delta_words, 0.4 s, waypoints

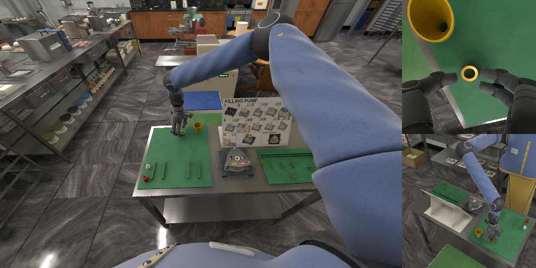R -130 678 662, 1 100 0, -33 0 -94, 43, tips 0 -34 158, 15 32 160, -15 32 160. Base. Camera 722, 0 73 68, 100 0 0

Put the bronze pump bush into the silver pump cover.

R left 1 down 17 near 1 tipaway 0 open 1t500500500i500500500m500500500 B500500500
